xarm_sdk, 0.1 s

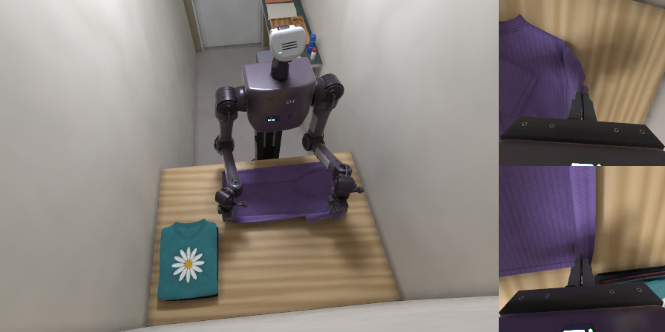R 441 -296 844, 10 0 -99, 99 -5 10, 2. L 510 204 933, 19 0 -98, 98 -5 19, 2. Base. Camera 860 -211 2075, -50 4 -87, 13 99 -3
right.set_servo_cartesian([440.8, -295.7, 843.7, 174.0, -0.1, 87.1])
right.set_gripper_position(14)
left.set_servo_cartesian([509.6, 203.7, 932.5, 169.1, -0.3, 87.3])
left.set_gripper_position(16)
base.move(0.0, 0.0, 0.0)

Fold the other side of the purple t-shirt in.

right.set_servo_cartesian([430.9, -295.5, 847.9, 173.5, -0.1, 87.1])
right.set_gripper_position(0)
left.set_servo_cartesian([480.7, 205.5, 943.0, 168.5, -0.2, 87.3])
left.set_gripper_position(0)
